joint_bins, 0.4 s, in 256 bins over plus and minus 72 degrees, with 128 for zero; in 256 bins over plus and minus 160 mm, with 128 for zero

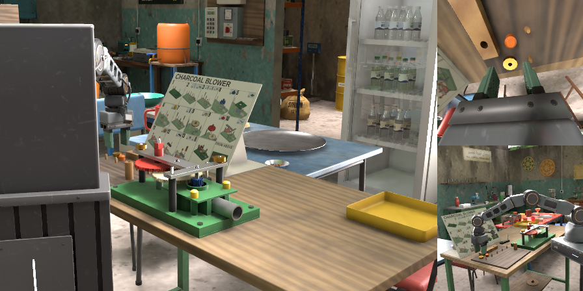R joints 17 61 54 0 66 135, 644 -174 60, -1 0 -100, -47 88 1, 47. Torso joints 474. Base. Camera -1087 -109 474, 95 -22 -24, -22 -97 1

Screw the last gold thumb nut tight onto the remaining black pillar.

128 133 128 128 123 127 127 128 128 128 128
